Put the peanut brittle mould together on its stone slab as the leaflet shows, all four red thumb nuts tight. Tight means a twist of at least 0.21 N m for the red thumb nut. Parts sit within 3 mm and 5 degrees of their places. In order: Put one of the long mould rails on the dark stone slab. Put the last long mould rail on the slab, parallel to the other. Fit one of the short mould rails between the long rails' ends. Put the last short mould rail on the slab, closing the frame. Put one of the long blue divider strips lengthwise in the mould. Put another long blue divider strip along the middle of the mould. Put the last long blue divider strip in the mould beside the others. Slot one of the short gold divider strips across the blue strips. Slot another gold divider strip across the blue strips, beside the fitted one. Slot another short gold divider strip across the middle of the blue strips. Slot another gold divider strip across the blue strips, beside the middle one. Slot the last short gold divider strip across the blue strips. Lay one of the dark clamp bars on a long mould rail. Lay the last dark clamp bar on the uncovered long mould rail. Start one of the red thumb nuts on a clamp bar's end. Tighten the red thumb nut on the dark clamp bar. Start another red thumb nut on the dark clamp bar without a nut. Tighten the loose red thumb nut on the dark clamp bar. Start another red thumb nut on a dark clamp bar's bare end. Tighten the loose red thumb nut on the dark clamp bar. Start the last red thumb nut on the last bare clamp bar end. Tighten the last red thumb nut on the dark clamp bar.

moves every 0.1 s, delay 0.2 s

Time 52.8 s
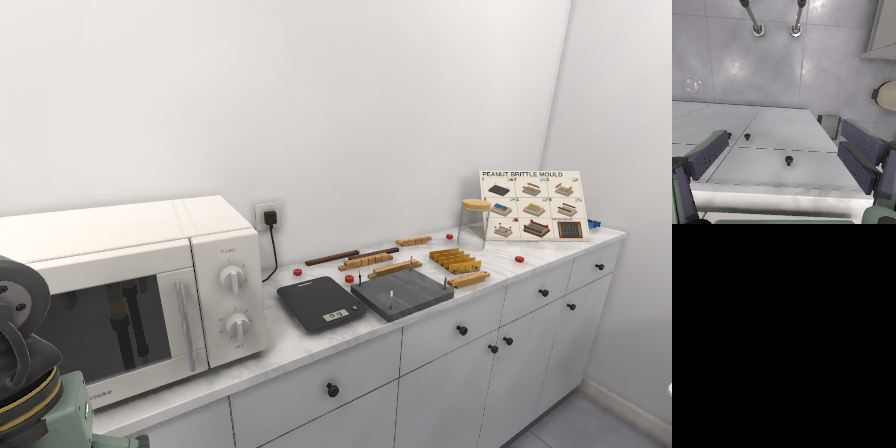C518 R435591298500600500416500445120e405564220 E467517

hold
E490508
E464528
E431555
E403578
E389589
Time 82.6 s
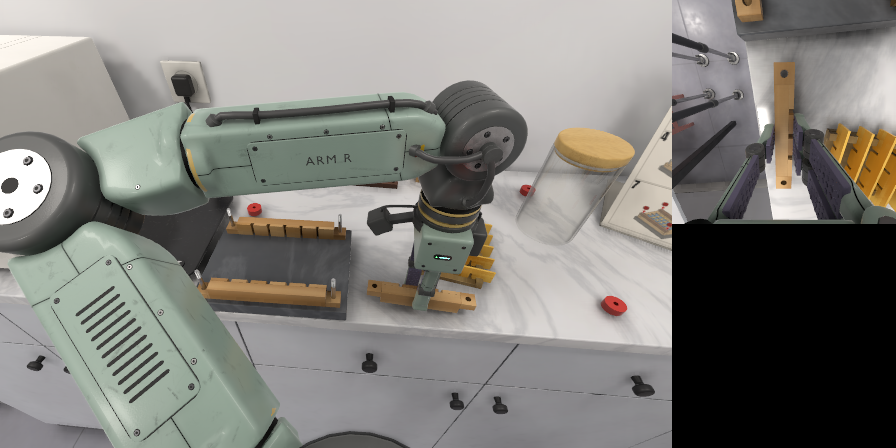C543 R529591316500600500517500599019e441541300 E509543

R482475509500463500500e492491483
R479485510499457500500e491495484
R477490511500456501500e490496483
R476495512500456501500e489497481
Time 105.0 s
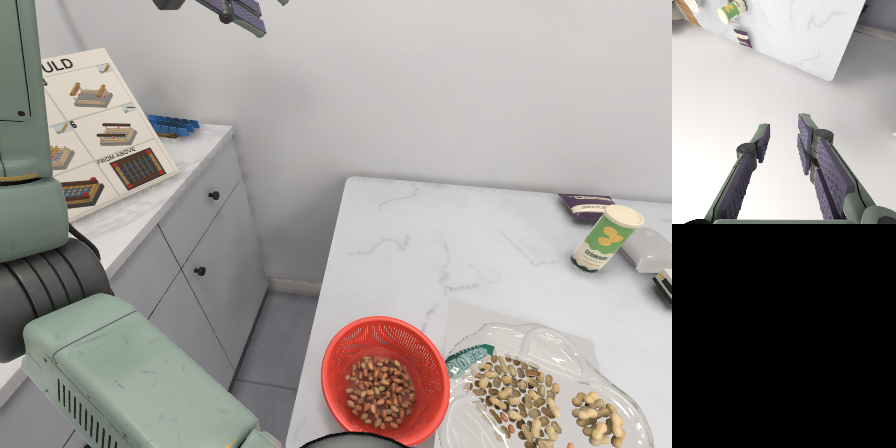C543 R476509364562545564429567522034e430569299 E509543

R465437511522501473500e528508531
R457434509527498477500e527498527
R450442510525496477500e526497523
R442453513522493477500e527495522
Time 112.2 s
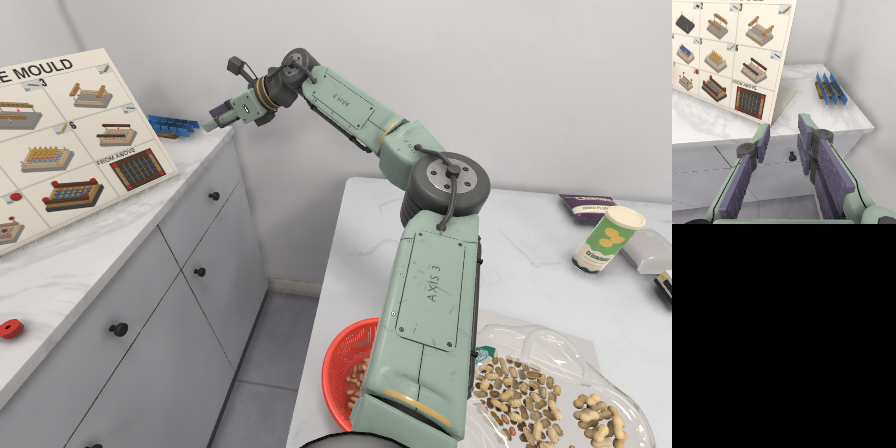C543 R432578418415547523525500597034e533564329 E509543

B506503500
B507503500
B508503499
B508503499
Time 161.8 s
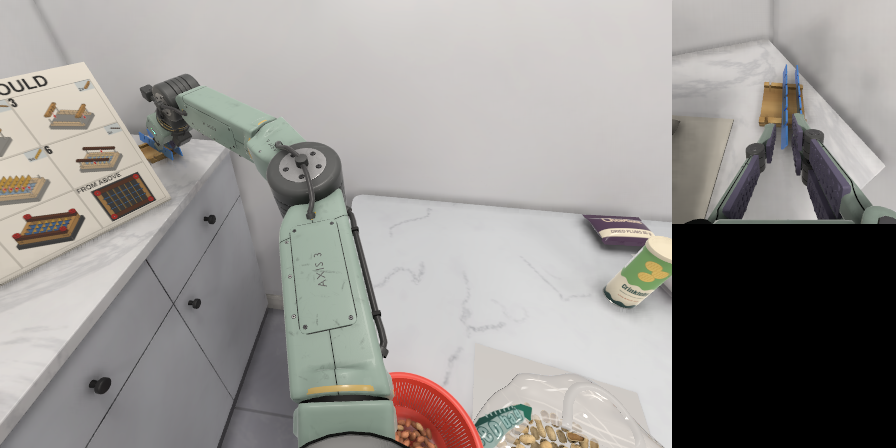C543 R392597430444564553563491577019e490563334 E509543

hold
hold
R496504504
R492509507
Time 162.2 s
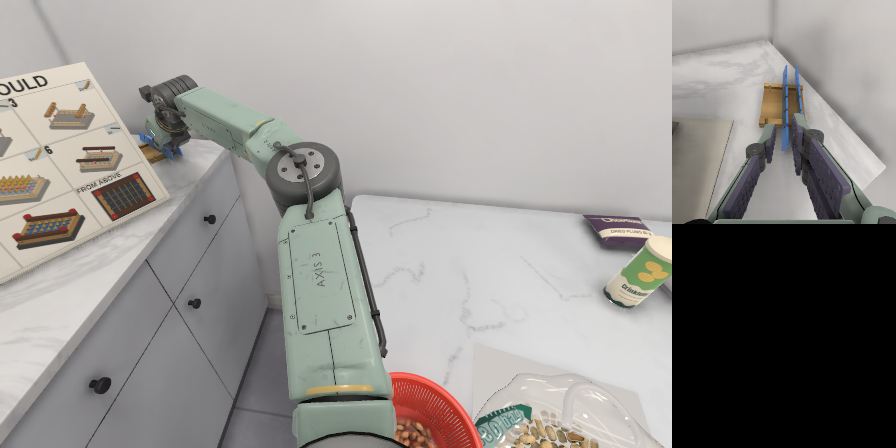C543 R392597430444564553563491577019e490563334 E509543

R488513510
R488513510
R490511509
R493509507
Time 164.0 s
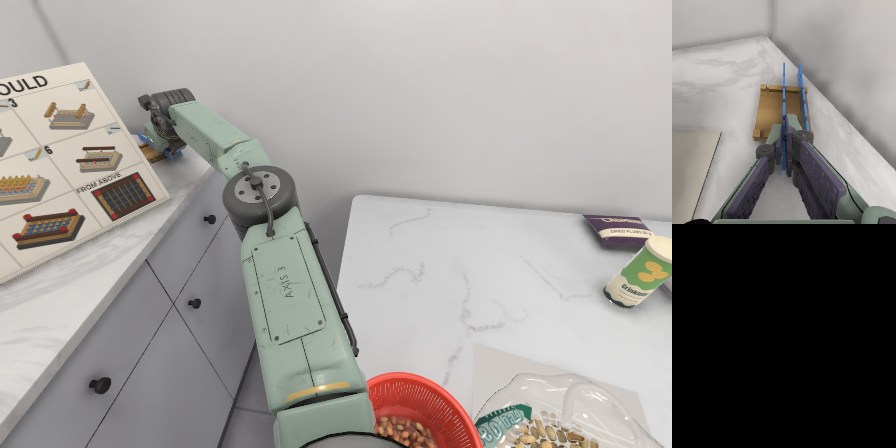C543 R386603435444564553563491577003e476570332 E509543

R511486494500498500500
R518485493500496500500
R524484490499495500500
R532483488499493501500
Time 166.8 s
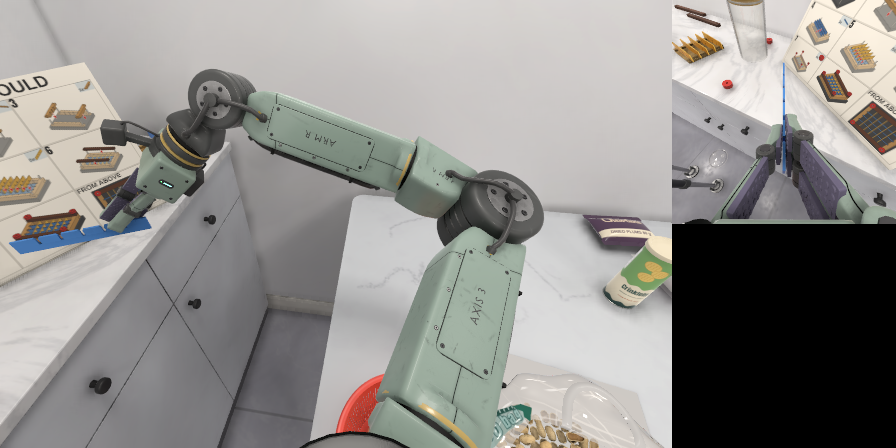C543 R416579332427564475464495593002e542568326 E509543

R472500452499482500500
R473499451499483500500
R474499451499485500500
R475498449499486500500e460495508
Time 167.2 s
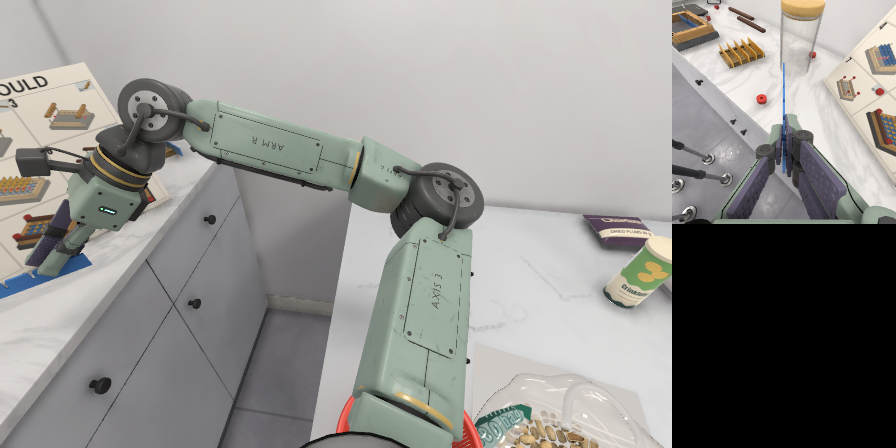C543 R404579312437564456440496580002e526568332 E509543

R476498448500486500500e461493506
R477498447500487500500e460493504
R479497448499489500500e460492501
R480497445499490500500
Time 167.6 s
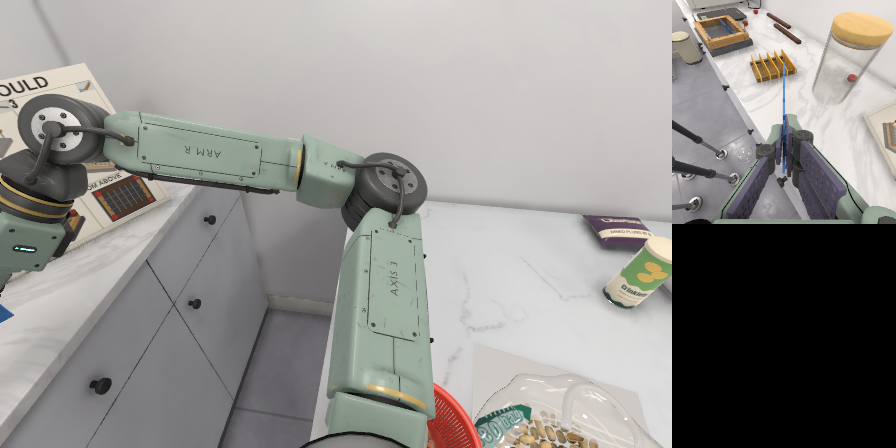C543 R393579290448564444425497566002e509566335 E509543

R481497446499491500500
R482497444500491500500
R482498445500492500500
R483498445499493500500
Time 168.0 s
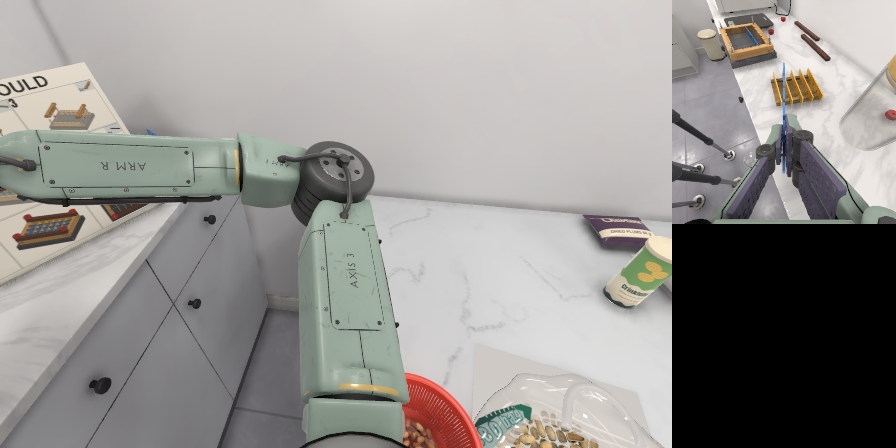C543 R385577266458564436416498554002e491561334 E509543

R483499444499493500500
R484501444500493500500
R484502444500493501500
R484503444499494501500
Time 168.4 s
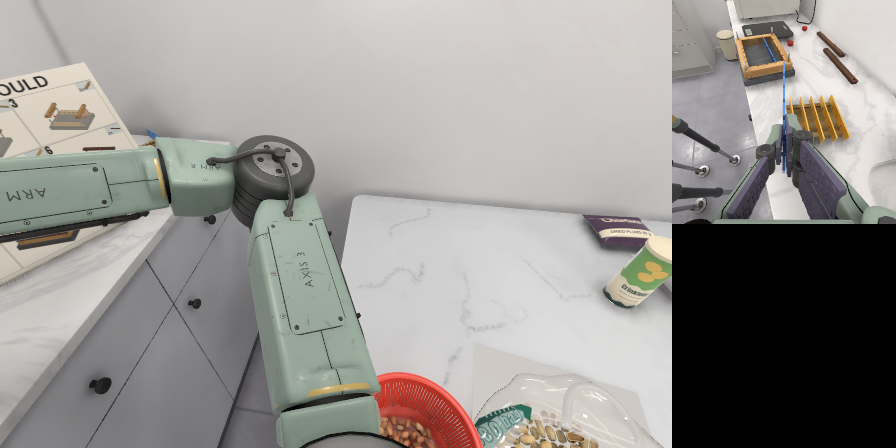C543 R377577242466564431410499543002e471557328 E509543

R484505444499494500500
R484506445500494500500
R483508444500493500500
R483509445499493500500
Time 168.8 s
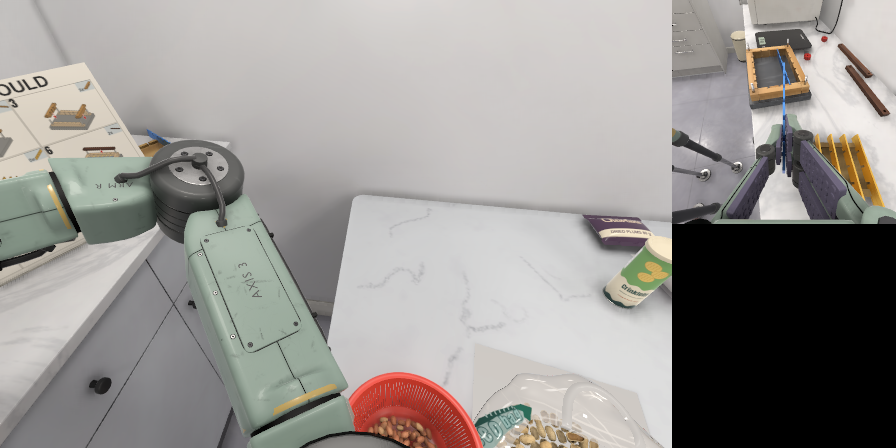C543 R370579218473564428406499534002e453555317 E509543

R483511445499493500500
R484513447500494501500
R485514450500494501500
R487515457500495500500
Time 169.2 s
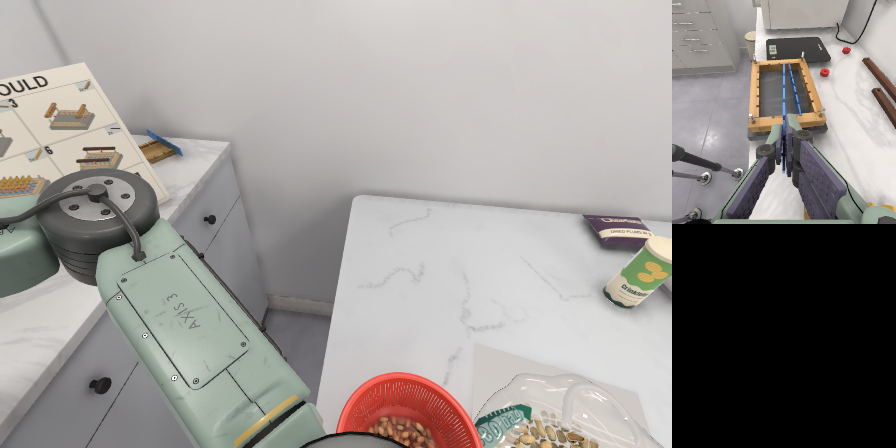C543 R363583194482564425403500523002e435557302 E509543

R489515466499496500500
R492515478499498501500
R495515485500498501500
R497508493500499500500
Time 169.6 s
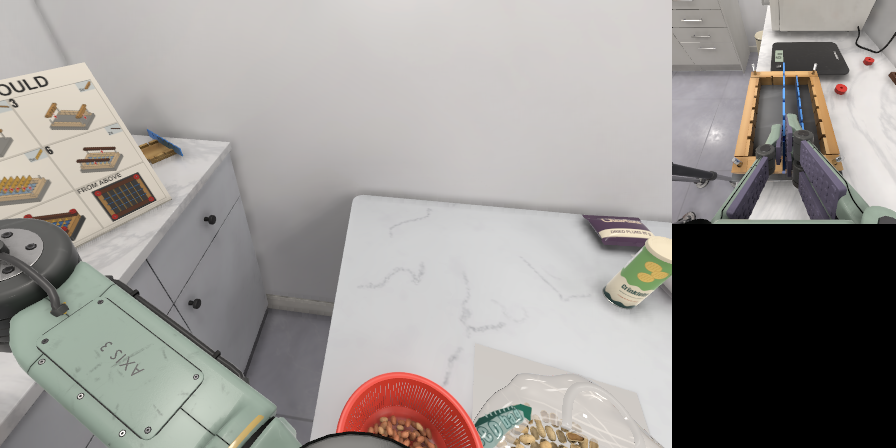C543 R358589177488564424401500516002e425562290 E509543

R499503498e500499499
hold
R500500501
hold
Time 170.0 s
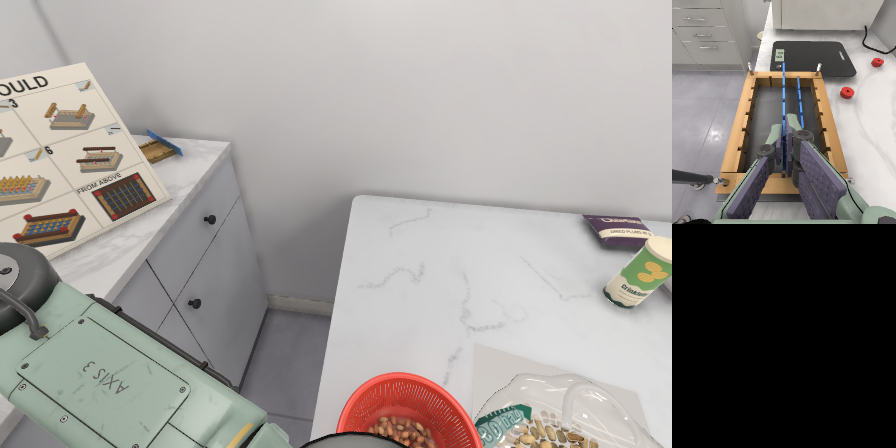C543 R358592174489564424401499514002e424562288 E509543

R500502501
R500504501500501500500
R500506501
R500507501
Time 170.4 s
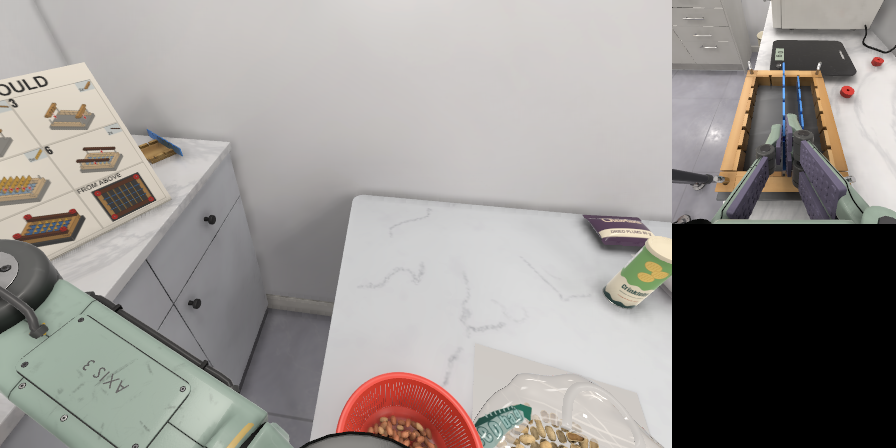C543 R357593174488564424401500515002e424562289 E509543

R500509501
R500511500
R500511500
R500509500
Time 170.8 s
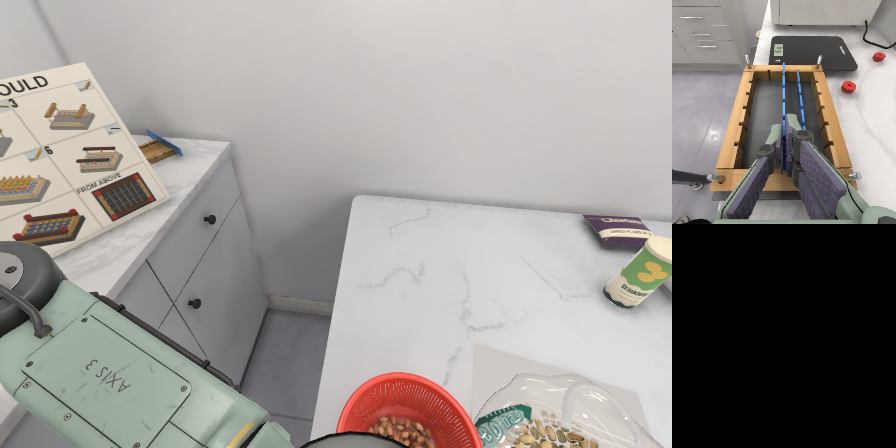C543 R358597175488564424401500515002e424564289 E509543

R500505500
hold
hold
R500500500500500500514
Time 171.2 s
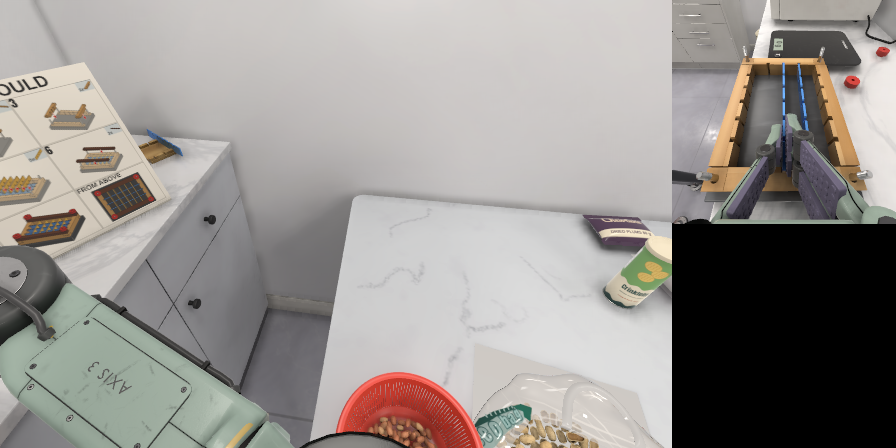C543 R358599174488564424401499515002e424565289 E509543

R500500500500500500507
hold
hold
hold
hold
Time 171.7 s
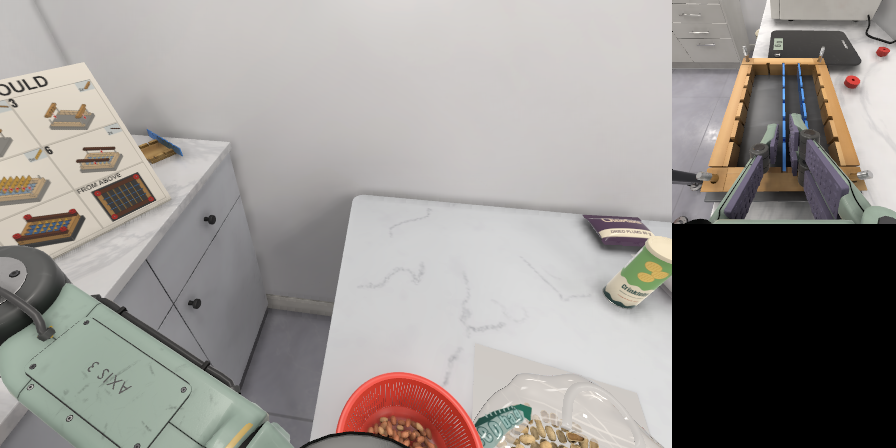C543 R358599174488564424401499515013e424565289 E509543

R500494501
R500488501
R500483504500501500500
R501482508
R502482516500502500500
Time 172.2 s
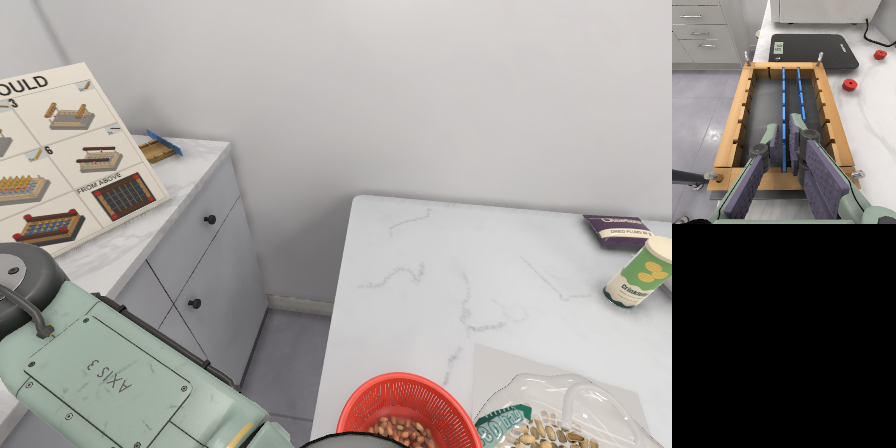C543 R358595175488564424401500516013e425563290 E509543

R504481523500504500500
R506481532500505501500
R507481541500506501504
R508482548500508500500
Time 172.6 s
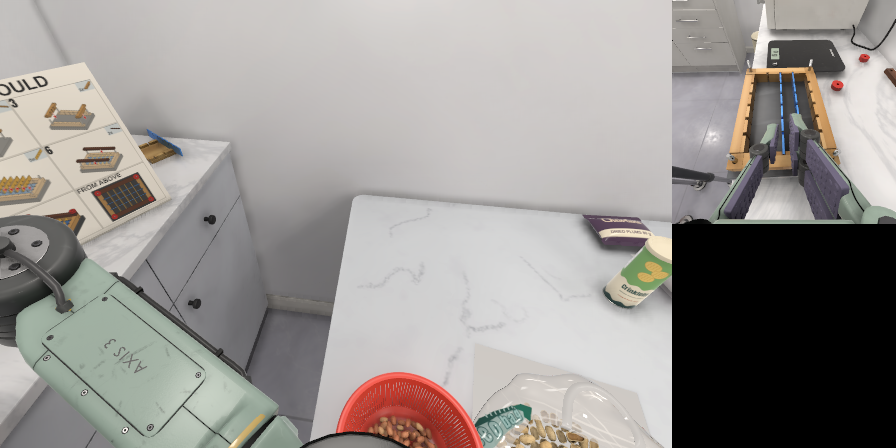C543 R359587185483564425402499521013e431558297 E509543

R509484553500508500500
R510487556501509500500
R510490557501509500500
R510492557500509501500e542495529
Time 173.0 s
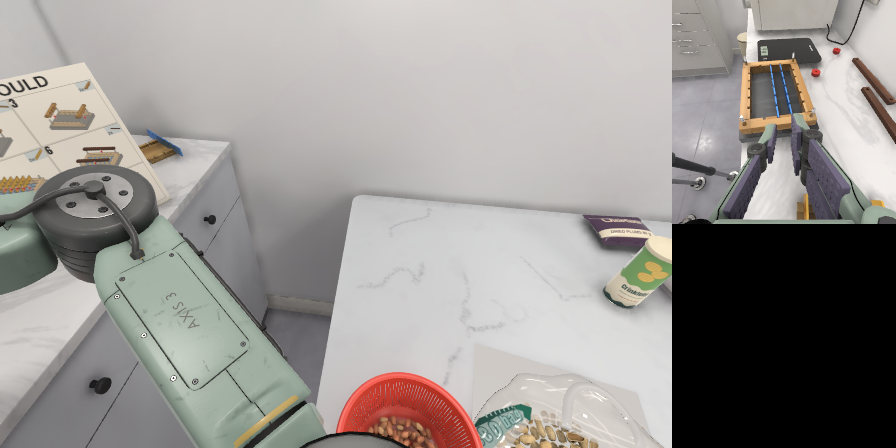C543 R363580207473564428406498533017e446554312 E509543

R510494559500509501500
R511497558501509500500
R511499558501510500500
R511500558500510500500
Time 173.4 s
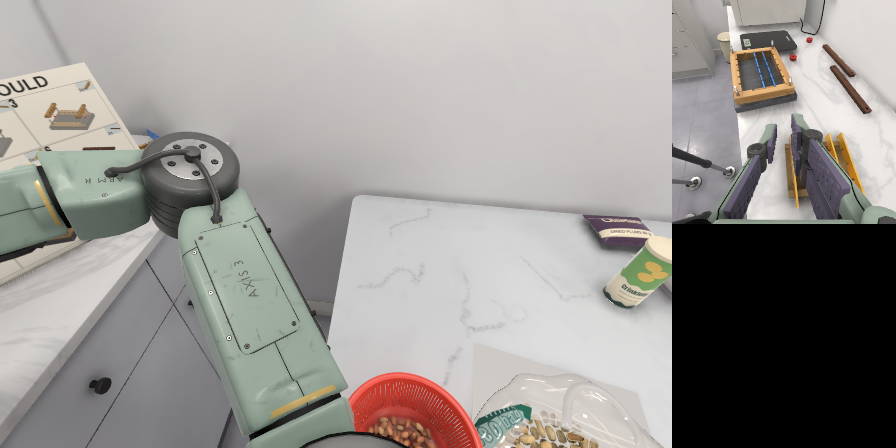C543 R368577231462564433411496546017e464553323 E509543

R511501556500510500500
R512502558501510500500
R512502558501511500500
R513502558501511500500
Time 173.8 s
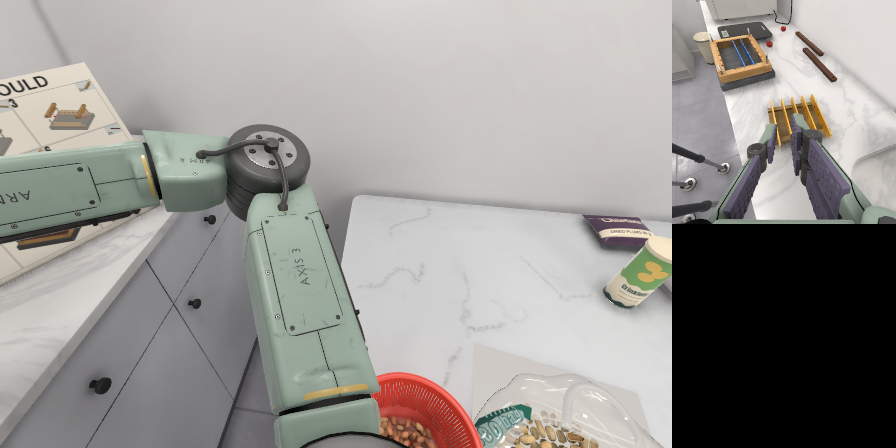C543 R373577256452564440419495559017e482555331 E509543

R513503557501511501500
R513503557501512501500
R514503556501513500500
R514503556501513500500
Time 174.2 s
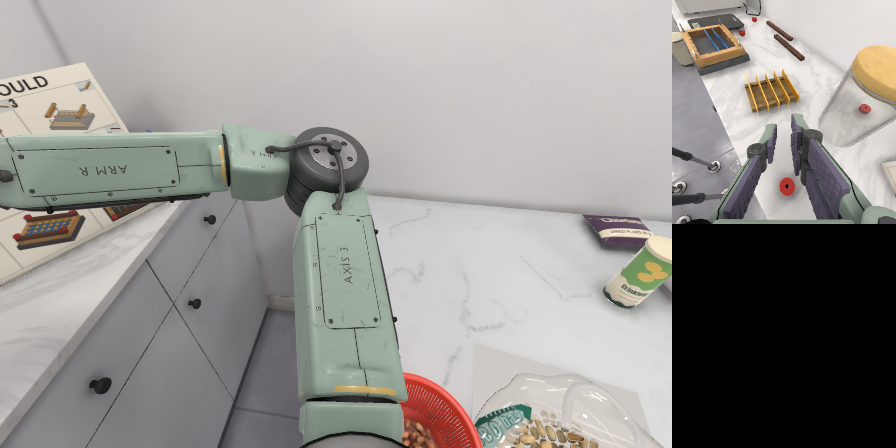C543 R378578280442564449431494572017e500558333 E509543

R515503556501513500500e534498497
R515503555501513500500
R516502555502514500500
R516501555502515501500
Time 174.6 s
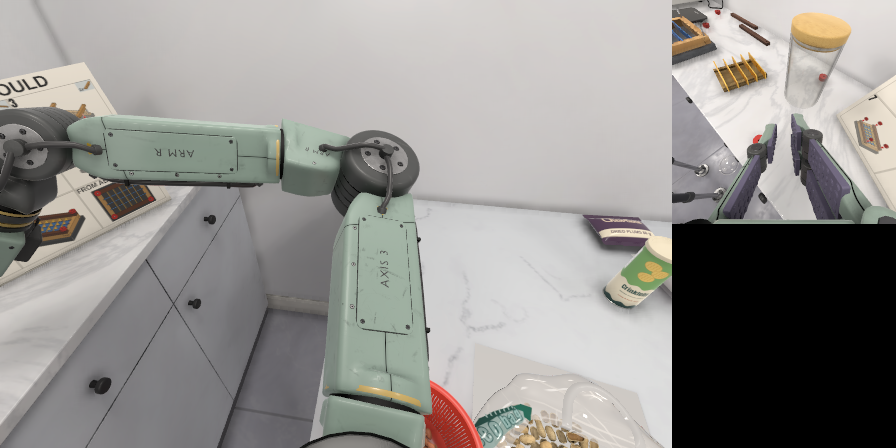C543 R385580304433564462446493584017e514558333 E509543

R517501555501516501500
R518502554501516500500
R518502552501516500500
R518501553502517500500
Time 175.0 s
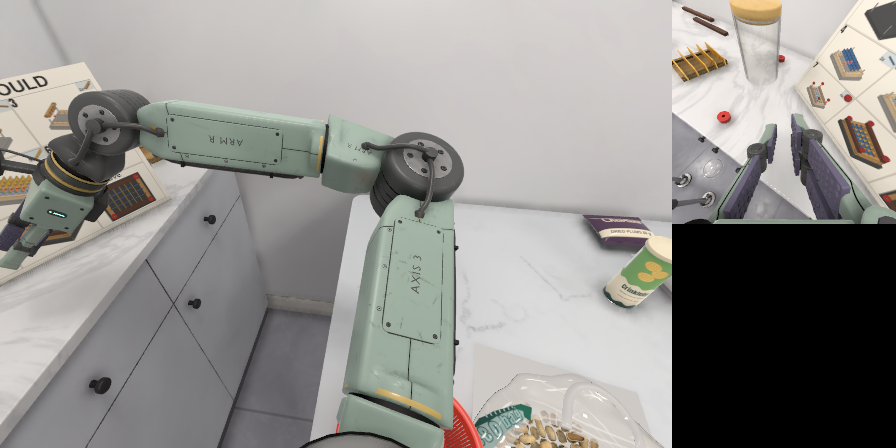C543 R392580328426564479466491594017e526558330 E509543

R519501555502517500500
R519500554502517500500
R519501553501517500500
R519501552502517500500
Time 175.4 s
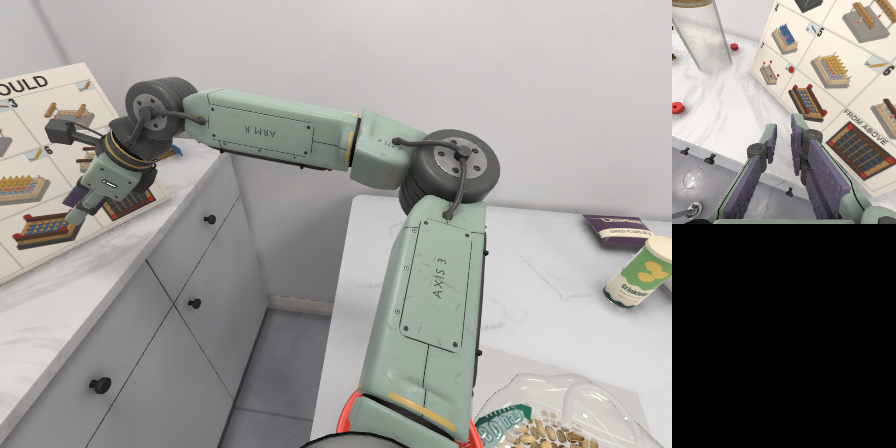C543 R400581351423564499490489599017e534555327 E509543

R519502553502517500500
R518501553502517500500
R518503553501517499500
R516504554502517499500
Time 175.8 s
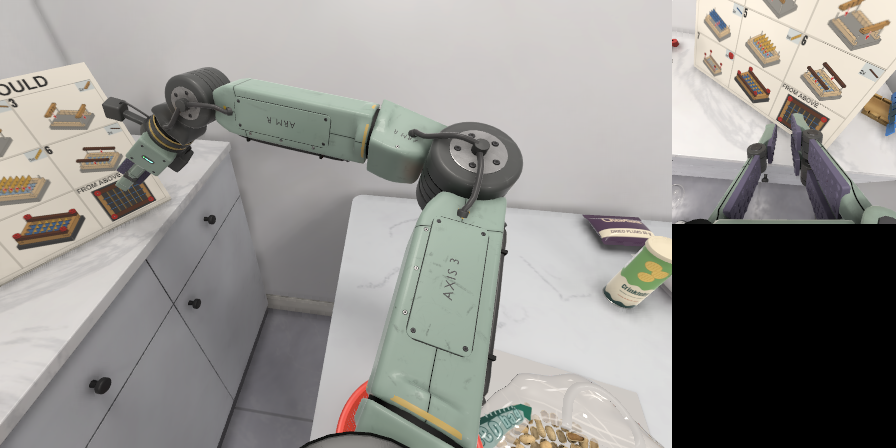C543 R408581373425564519514487598017e536551324 E509543

R513505555502517500500
R505506554502516500500e482502508
R497509556501516499500e472506512
R487512554501515499500
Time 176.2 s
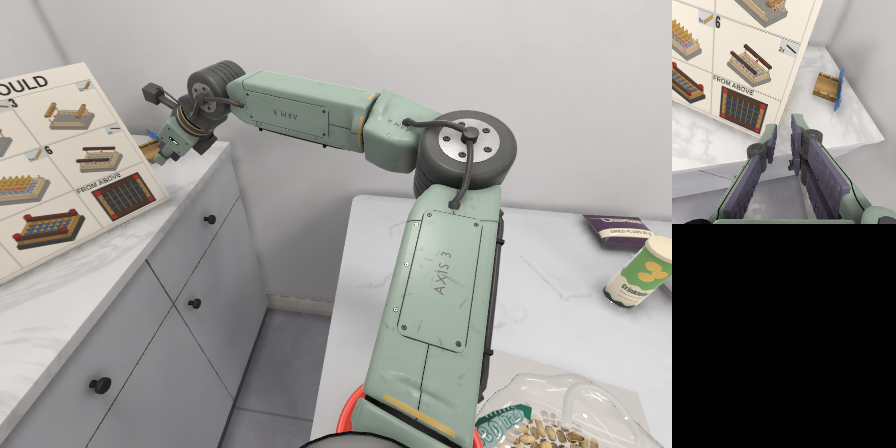C543 R414583397433563538537485592017e532549326 E509543

R480513551502514500500
R474514547502513500500
R472515544502511499500
R473516536502509499500
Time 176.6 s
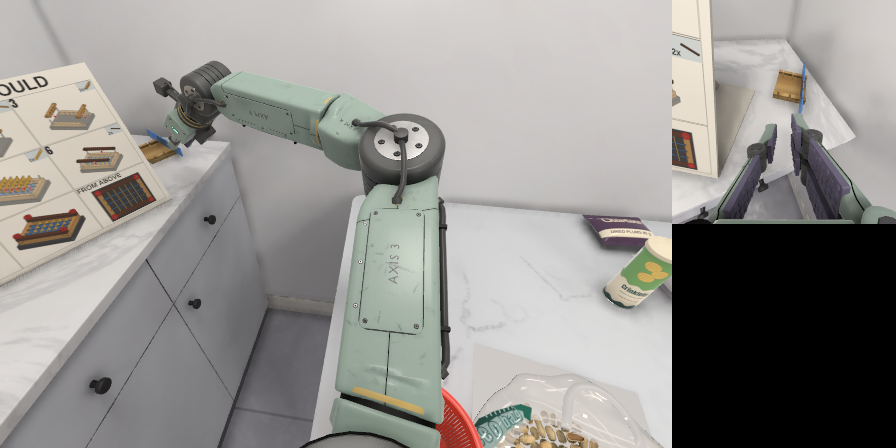C543 R407589419442564551555484582017e513553331 E509543

R476515529501507500500
R481514521501504500500
R486512514
R492507507501501500500
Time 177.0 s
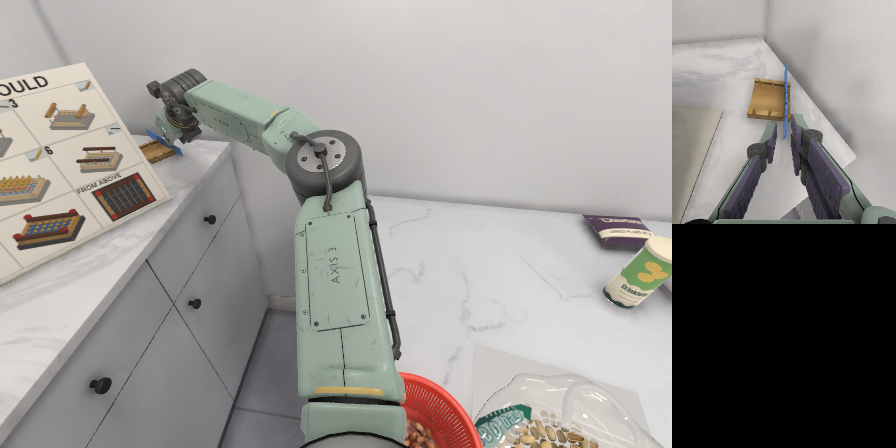C543 R398595432448564557562483577017e494560334 E509543

hold
R499500500
hold
R498502500
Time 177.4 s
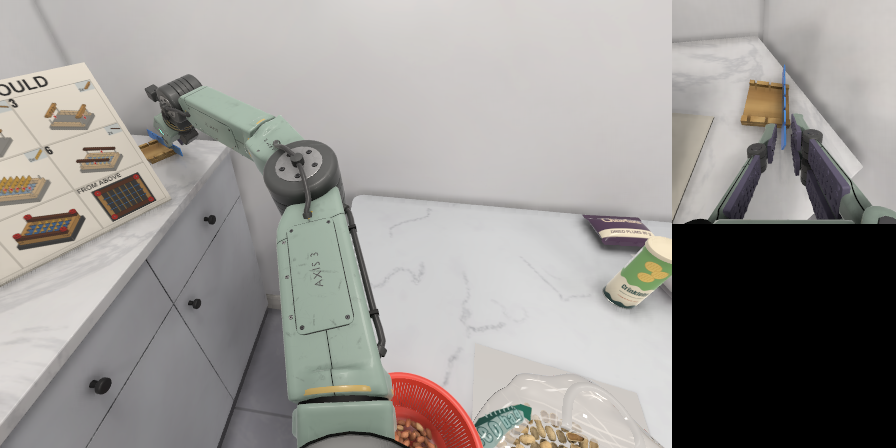C543 R396597434448563558563482576017e490562334 E509543

R496505503
R493509507
R490512510
R489512511
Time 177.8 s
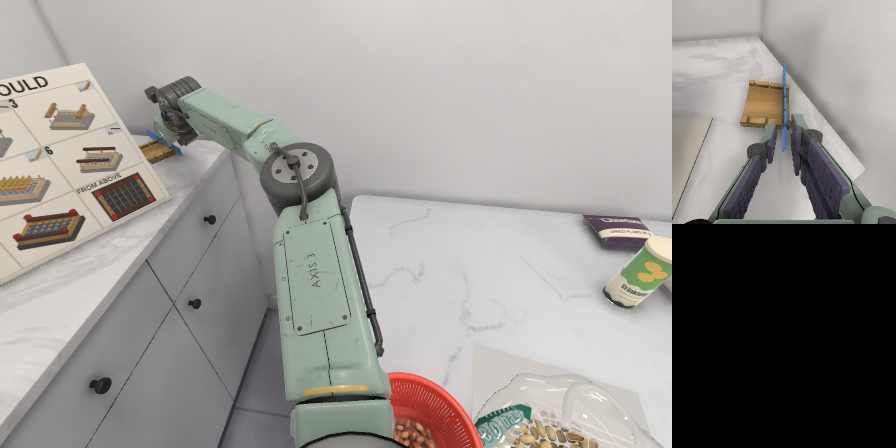C543 R394599436448563557563483576017e487564334 E509543

R490511510
R493508507
R496505504
hold
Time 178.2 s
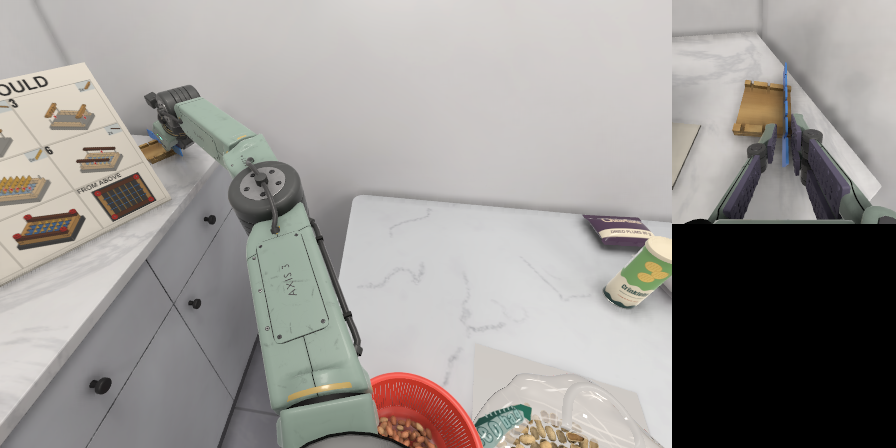C543 R390603440448563557563483576017e475570332 E509543

hold
R500499500500500500483
hold
hold
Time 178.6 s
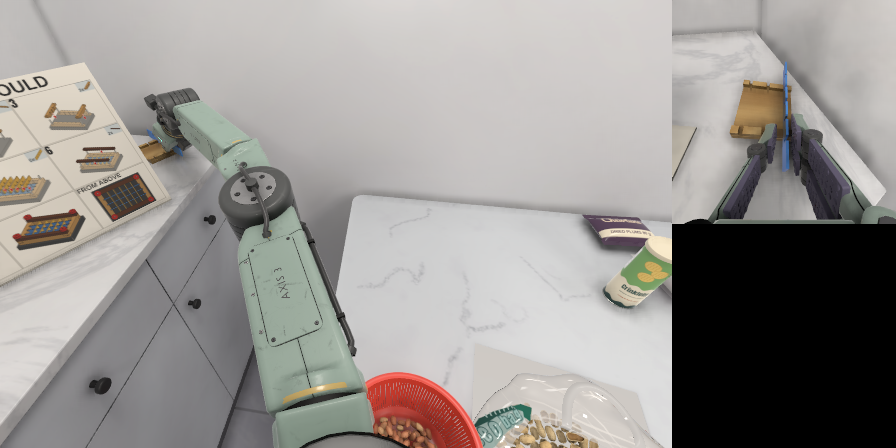C543 R390604440448563557563483576017e474570331 E509543

hold
hold
hold
hold
